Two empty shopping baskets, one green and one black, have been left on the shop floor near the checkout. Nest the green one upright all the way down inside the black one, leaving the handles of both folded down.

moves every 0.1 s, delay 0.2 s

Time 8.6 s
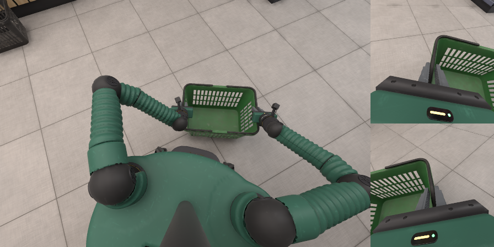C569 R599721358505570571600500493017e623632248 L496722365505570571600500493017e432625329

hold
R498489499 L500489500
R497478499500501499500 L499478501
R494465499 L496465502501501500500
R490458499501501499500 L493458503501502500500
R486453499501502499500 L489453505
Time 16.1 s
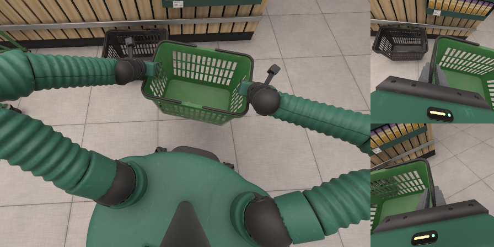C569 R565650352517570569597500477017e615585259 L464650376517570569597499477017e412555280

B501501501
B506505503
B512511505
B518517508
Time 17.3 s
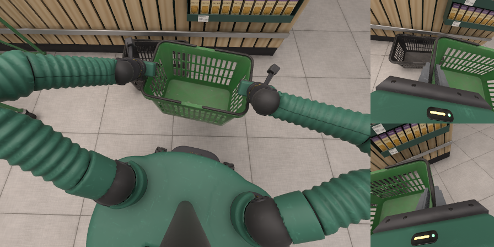C569 R564650352516570569597500477017e616585255 L464650376517570569597499477017e413555278

B551547523
B550548523
B549547523
B548545522
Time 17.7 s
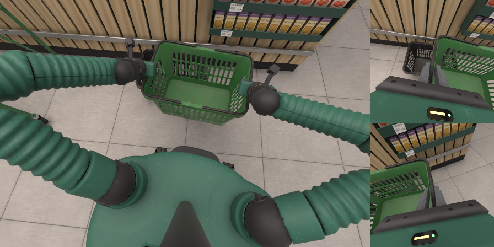C569 R564650352516570569597500477017e616585255 L464650376517570569597499477017e414555278

B547543521
B543541520
B539537518
B535532516
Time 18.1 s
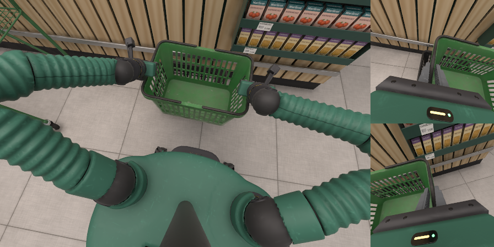C569 R565650351516570569597500477017e615585259 L464650375517571569597499477017e412555280

B530527513
B525523511
B519518509
B513512506
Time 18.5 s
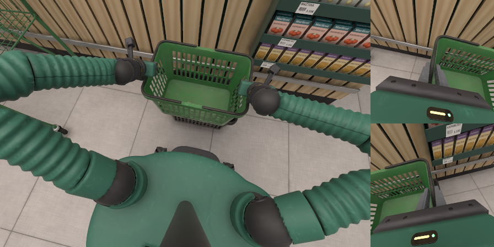C569 R565650351517570569597500477017e616585257 L464650376517570569597499477017e413555279

B506506503
hold
hold
hold
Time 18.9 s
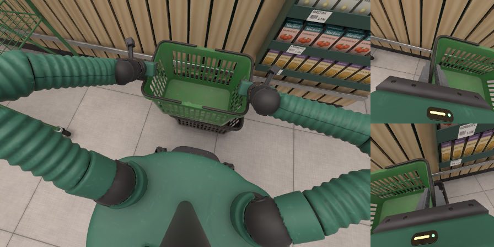C569 R565650351517570569597500477017e615585258 L465650375517570569597499477017e413555280

hold
hold
R501497500 L503497500
R509498504 L511498504
R518500509 L520500508
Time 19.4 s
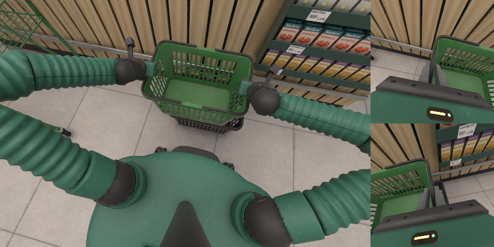C569 R565650352517570569597500477017e615585259 L464650376517570569597499477017e412555281

R526508513 L528507512
R530516514 L532516514
R524530512 L526530511
R515540508500500499500 L517541506500500500500
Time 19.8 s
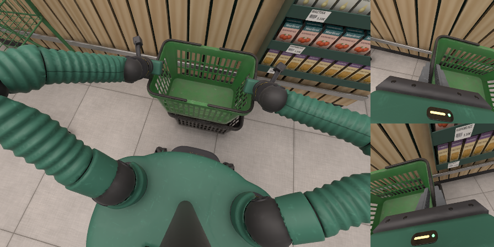C569 R572652355516570569597501477017e617587256 L471652379516570569597500478017e414558289

R508547505e505534512 L510548503
R505548504 L507550502
R504549503 L505550502
R503549502 L505550501
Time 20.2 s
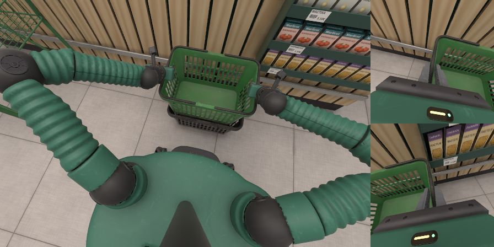C569 R580669359516570570597501477017e620599257 L479668383516570570597500478017e412575306

R503549502 L505550502
R504549503 L505549502
R503544502 L505545501
R502538501 L504539500
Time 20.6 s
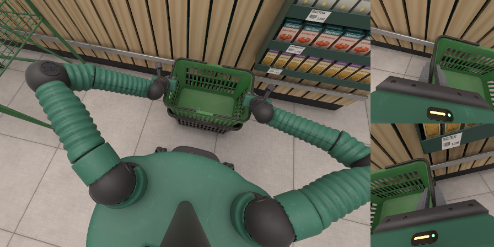C569 R582693361516570570597500477017e620618261 L481693385516570570597500477017e412600318

R501530501 L503531500
R501523501 L503523500
R501515500 L503516499
R500510500 L502510499
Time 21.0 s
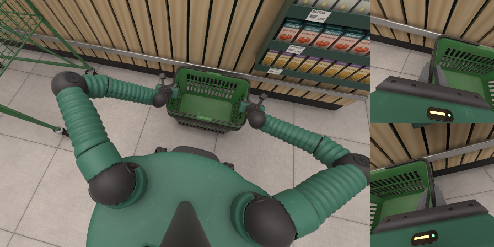C569 R583708362516570570597501477017e619627262 L483708386516570569597500477017e413611321

R500505501 L502506499
R500503500 L502504500
R500500500
hold
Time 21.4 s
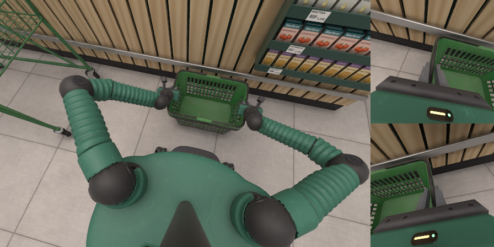C569 R583714362516570569597501477017e618631263 L483714386516570569597500477017e414616321

hold
R500498500500500500500 L500498500500500500500
hold
hold
L500498499
L500497499
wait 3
